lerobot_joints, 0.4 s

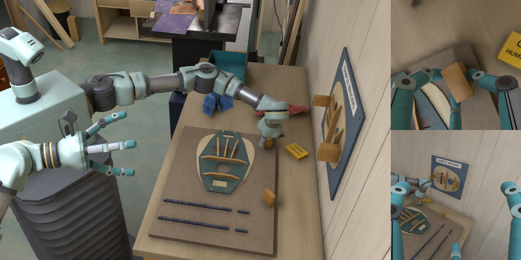R joints 83 28 -49 139 -150 72 -37, 408 69 460, 46 88 -7, 82 -46 -33, 142, tips 0 -82 147, 71 41 147, -71 41 147. L joints 85 70 -98 57 -142 110 -5, 394 715 66, -27 32 -91, 76 65 0, 40, tips 0 27 147, 25 -15 147, -24 -14 147. Torso joints 391. Base. Camera 962 -255 1033, -54 54 -65, 71 71 0
{"right_j1.pos": 82.8, "right_j2.pos": 27.8, "right_j3.pos": -48.8, "right_j4.pos": 139.2, "right_j5.pos": -150.1, "right_j6.pos": 71.6, "right_j7.pos": -36.7, "right_grip.pos": 100, "right_thumb_x.pos": 0.0, "right_thumb_y.pos": -81.8, "right_thumb_z.pos": 146.7, "right_index_x.pos": 70.7, "right_index_y.pos": 40.8, "right_index_z.pos": 146.7, "right_middle_x.pos": -70.7, "right_middle_y.pos": 40.8, "right_middle_z.pos": 146.7, "left_j1.pos": 84.6, "left_j2.pos": 69.5, "left_j3.pos": -97.6, "left_j4.pos": 57.3, "left_j5.pos": -142.2, "left_j6.pos": 110.1, "left_j7.pos": -5.5, "left_grip.pos": 28, "left_thumb_x.pos": 0.0, "left_thumb_y.pos": 27.3, "left_thumb_z.pos": 147.4, "left_index_x.pos": 25.1, "left_index_y.pos": -15.3, "left_index_z.pos": 146.7, "left_middle_x.pos": -23.6, "left_middle_y.pos": -14.4, "left_middle_z.pos": 147.0, "t1.pos": 391.1, "forward.pos": 0.0, "left.pos": 0.0, "turn_left.pos": 0.0}

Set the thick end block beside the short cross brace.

{"right_j1.pos": 82.8, "right_j2.pos": 27.8, "right_j3.pos": -48.7, "right_j4.pos": 139.2, "right_j5.pos": -150.1, "right_j6.pos": 71.6, "right_j7.pos": -36.7, "right_grip.pos": 100, "right_thumb_x.pos": 0.0, "right_thumb_y.pos": -81.8, "right_thumb_z.pos": 146.7, "right_index_x.pos": 70.7, "right_index_y.pos": 40.8, "right_index_z.pos": 146.8, "right_middle_x.pos": -70.7, "right_middle_y.pos": 40.8, "right_middle_z.pos": 146.8, "left_j1.pos": 86.1, "left_j2.pos": 69.8, "left_j3.pos": -98.1, "left_j4.pos": 58.1, "left_j5.pos": -143.1, "left_j6.pos": 111.6, "left_j7.pos": -6.2, "left_grip.pos": 24, "left_thumb_x.pos": 0.0, "left_thumb_y.pos": 26.3, "left_thumb_z.pos": 147.0, "left_index_x.pos": 18.8, "left_index_y.pos": -10.6, "left_index_z.pos": 146.9, "left_middle_x.pos": -23.8, "left_middle_y.pos": -14.2, "left_middle_z.pos": 146.9, "t1.pos": 391.1, "forward.pos": 0.0, "left.pos": 0.0, "turn_left.pos": 0.0}
